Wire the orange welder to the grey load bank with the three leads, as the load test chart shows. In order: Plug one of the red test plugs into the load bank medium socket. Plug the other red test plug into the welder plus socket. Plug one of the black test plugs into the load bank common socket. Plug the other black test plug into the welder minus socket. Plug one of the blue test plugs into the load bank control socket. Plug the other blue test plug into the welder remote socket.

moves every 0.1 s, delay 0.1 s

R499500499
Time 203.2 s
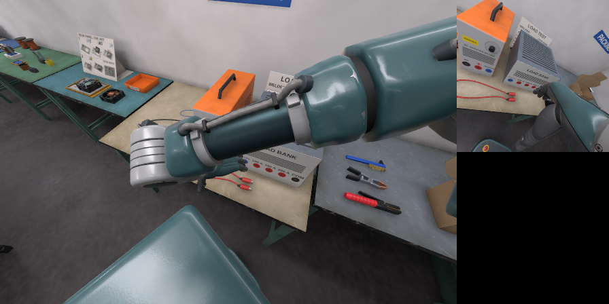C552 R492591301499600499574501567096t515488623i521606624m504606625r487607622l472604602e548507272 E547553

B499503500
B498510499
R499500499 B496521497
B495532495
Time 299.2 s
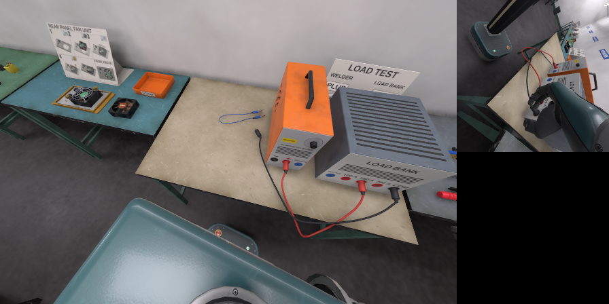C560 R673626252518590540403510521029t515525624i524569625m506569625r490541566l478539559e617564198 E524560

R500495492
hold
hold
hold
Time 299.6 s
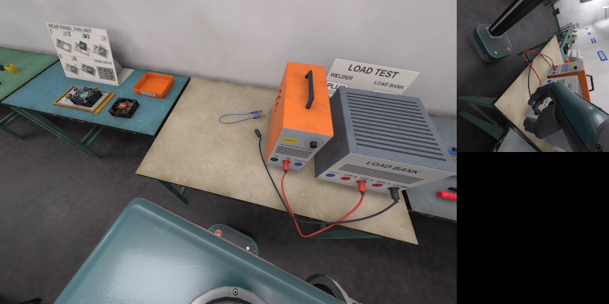C560 R676623247518590540403510521029t515525624i524569625m506569625r490541566l478539559e617563197 E524560

hold
R496499499
hold
hold
hold
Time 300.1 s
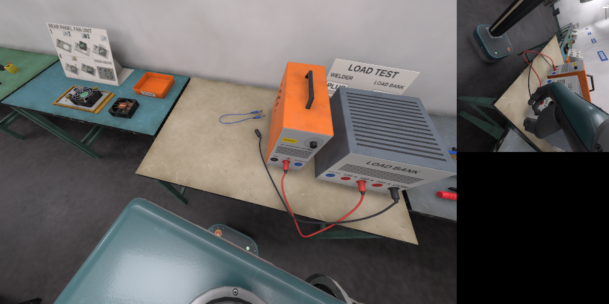C560 R675623247518590540403510521029t515525624i524569625m506569625r490541566l478539559e617563197 E524560

B500503501
R497499499 B499513504
B498527507
B497542511
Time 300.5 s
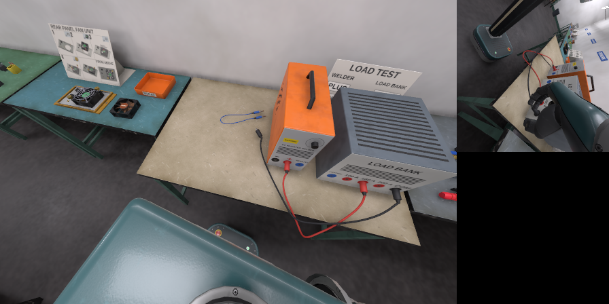C560 R674624247517590540403509521029t515525624i524569625m506569625r490541566l478539559e617563197 E524560

B497553515
B496562518
B495566519
B495567518
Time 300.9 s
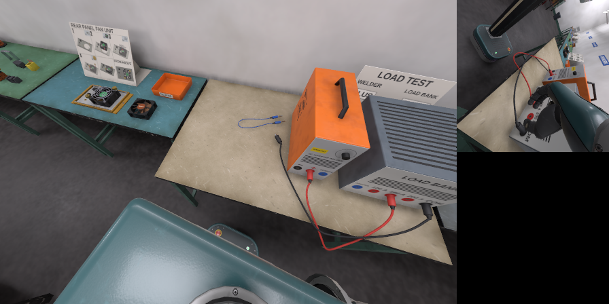C560 R675623247518590540403510521029t515525624i524569625m506569625r490541566l478539559e620562194 E524560

B495564518
B496558516
B496549514
B497536510
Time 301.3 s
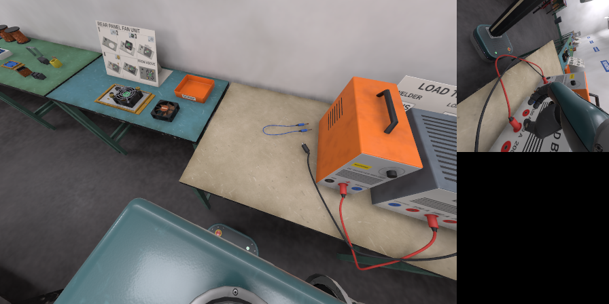C560 R676623247518590540403510521029t515525624i524569625m506569625r490541566l478539559e620563195 E524560

B498522506
hold
hold
hold
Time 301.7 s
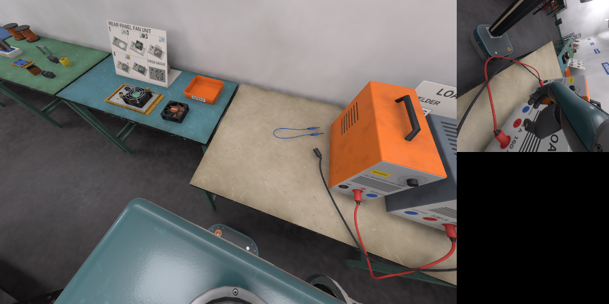C560 R676623246518590540403510521029t515525624i524569625m506569625r490541566l478539559e618563197 E524560

hold
hold
hold
hold
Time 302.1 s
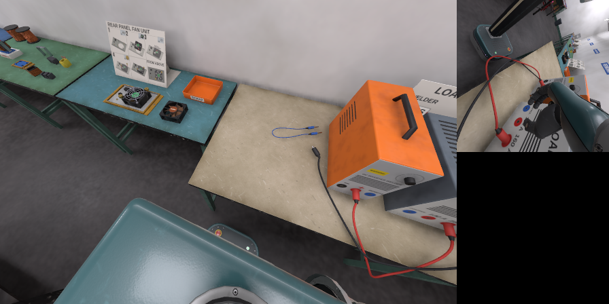C560 R675623247518590540403510521029t515525624i524569625m506569625r490541566l478539559e617563197 E524560

hold
hold
E489499
E464497
E430493
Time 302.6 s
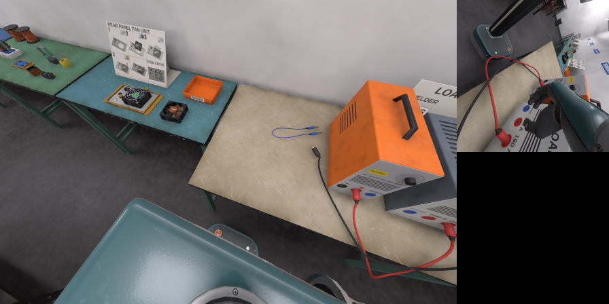C560 R675623248518590540403510521029t515525624i524569625m506569625r490541566l478539559e617563198 E524560

E395490
E369487
E356486
E358487
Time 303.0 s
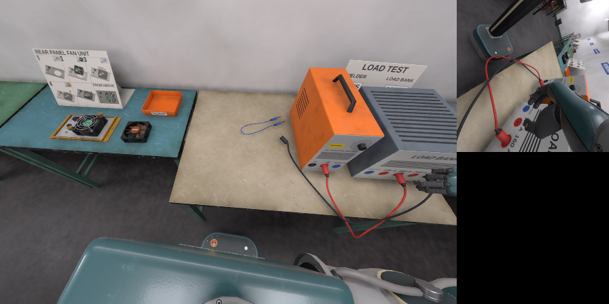C558 R660624306503590544401510487029t515525624i524569625m506569625r490541566l478539559e623563239 E504558

E376488
E407491
E444495
hold
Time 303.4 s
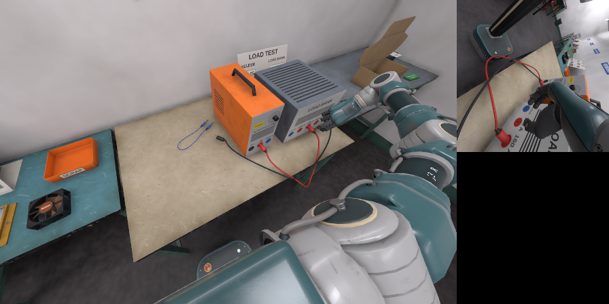C555 R600625377480590539422510438029t515525624i524569625m506569625r490541566l478539559e602564301 E473555

hold
hold
hold
hold
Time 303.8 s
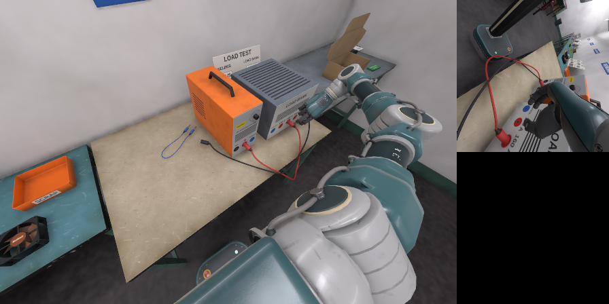C555 R586625386477590537428510431029t515525624i524569625m506569625r490541566l478539559e595564310 E468555

hold
R494487497t500495500i500505500m500505500
R489475498
R484466499498503500500
R481467499495506500500
R481471500492510500500
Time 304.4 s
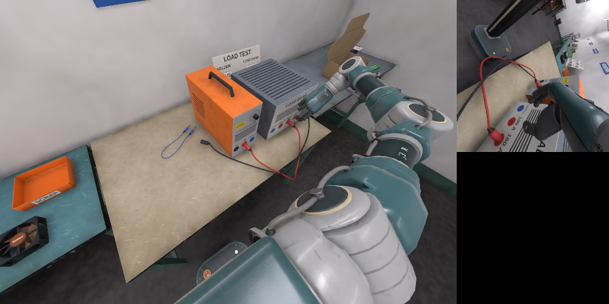C555 R582616387478591536427509433039t515520624i524574625m506574625r490541566l478539559e597560309 E468555

R483476501490514500500
R484479501488516500500
R485480500488516500500
R484480500489516500500
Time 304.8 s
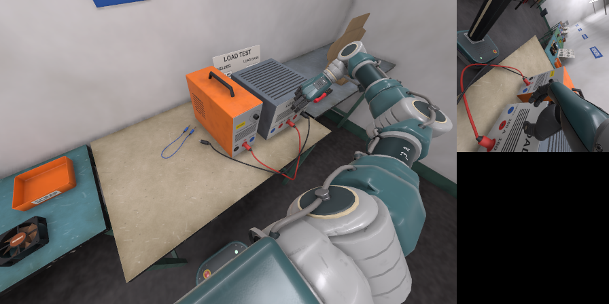C555 R576607387483595527417501445039t515520624i524574625m506574625r490541566l478539559e596560310 E468555

R483479500489517499500
R482477500490517498500
R480477500490517498500
R479478499491517498500
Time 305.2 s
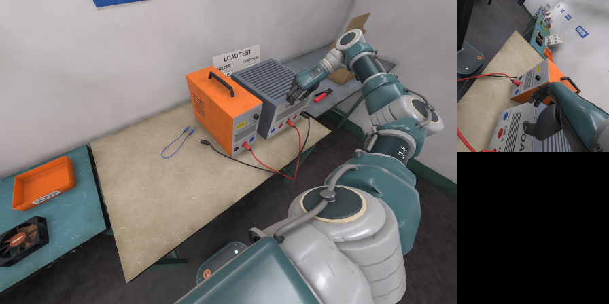C555 R570599388490598515406495465039t515520624i524574625m506574625r490541566l478539559e594560312 E468555

R477479499491518498500
R475479497491518498500
R473480496492518498500
R471482494492518497500
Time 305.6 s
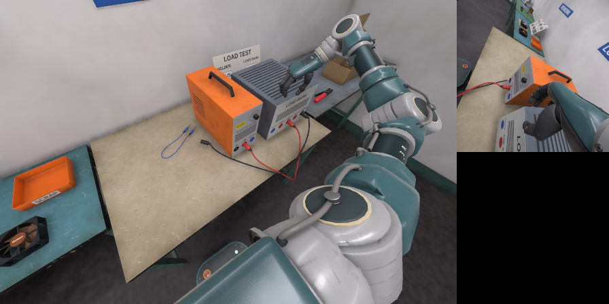C555 R561591388495600504401496490039t515520624i524574625m506574625r490541566l478539559e594559313 E468555

R470484492493518497500
R467485490493519497500
R465487489494519497500
R462488487494519496500
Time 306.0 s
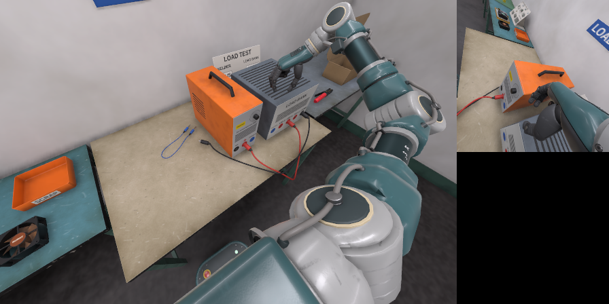C555 R549584385499600494401500515039t515520624i524574625m506574625r490541566l478539559e595558312 E468555

R460490485495519496500
R456492482495519496500e498497503
R454495480496519496500e496500504
R451497478496519496500
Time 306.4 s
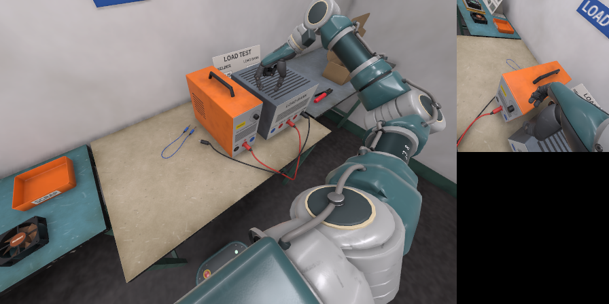C555 R534580380503599486409508540039t515520624i524574625m506574625r490541566l478539559e594557313 E468555

R450500476497519497500
R449502475498519497500
R449504475498518496500
R449507476499519496500
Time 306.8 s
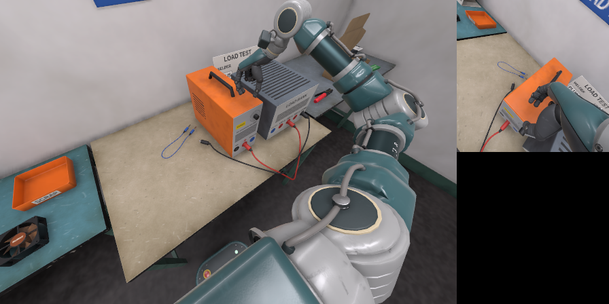C555 R514580371504598481423515561039t515520624i524574625m506574625r490541566l478539559e590560317 E468555

R449511478500519496500
R452514481501520497500
R455518484501520497500
R459522488502520497500
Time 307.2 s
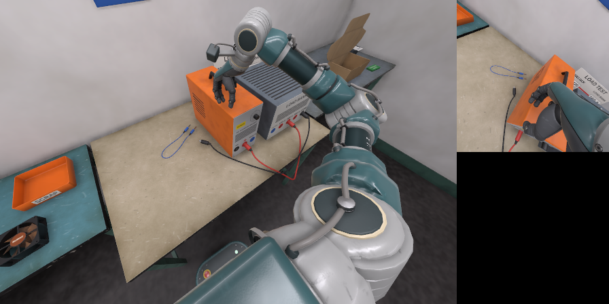C555 R494584362504598479442519579039t515520624i524574625m506574625r490541566l478539559e577566326 E468555

R463526491503519497500e468513513
R467531496504519498500
R472535500504519499500
R477540506505520499500
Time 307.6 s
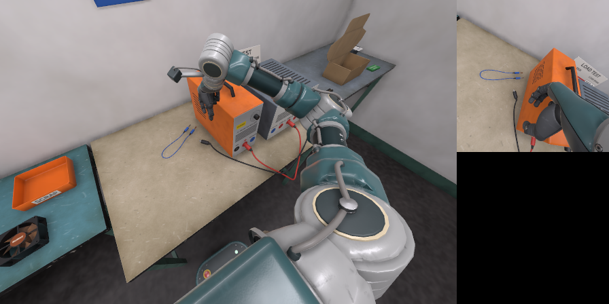C555 R479594360503598482466518592039t515520624i524574625m506574625r490541566l478539559e564571332 E468555

R482544510506519500500
R486547513508519501500
R490549515508518502500
R492547516509518502500
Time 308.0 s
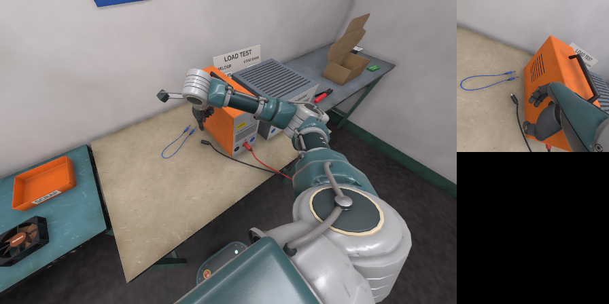C555 R471612364499599489492511599039t515520624i524574625m506574625r490541566l478539559e555580332 E468555

R493545515509517503500e489520494
R494542513510517505500
R495538511511516506500
R497534509511516507500
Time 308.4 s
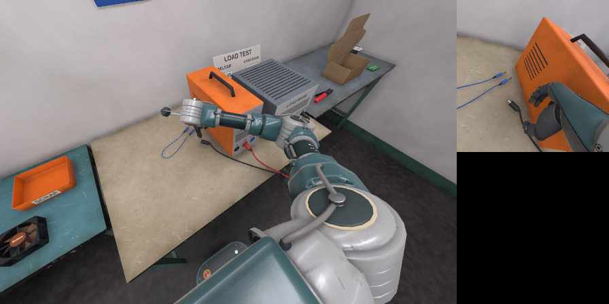C555 R468630371493600501516500599039t515520624i524574625m506574625r490541566l478539559e550589329 E468555

R497531507511515508500
R498527505511514509500
R498525503511513510500
R499523503509511509500e496514491
